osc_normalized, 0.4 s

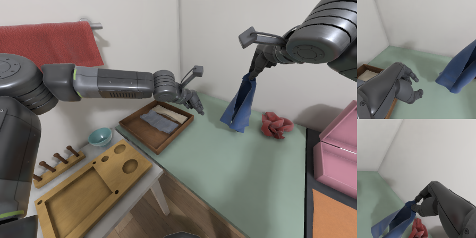R 609 -139 1100, 41 3 -91, 91 -3 41, 0, tips 15 40 125, 17 54 126, 7 45 62, -10 43 56, -22 42 51. L 589 13 950, 2 -59 -81, -99 -11 5, 12, tips 15 -28 124, 15 -66 125, 6 -44 75, -10 -40 66, -22 -39 60. Base. Head 12 32. Camera 172 18 1262, 73 17 -66, 20 -98 -4

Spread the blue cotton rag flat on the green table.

[0.007, -0.016, -0.021, 0.102, 0.006, -0.281, 1.00, 0.000, 0.000, 0.000, 0.000, 0.000, 0.000, 0.000, 0.000, 0.000, 0.000, 0.000, 0.000, 0.000, 0.000, 0.000, -0.010, -0.110, 0.008, -0.057, 0.028, 0.164, 0.75, 0.000, 0.000, 0.000, 0.000, 0.000, 0.000, 0.000, 0.000, 0.000, 0.000, 0.000, 0.000, 0.000, 0.000, 0.000, 0.000, 0.000, 0.000, 0.000, 0.000]
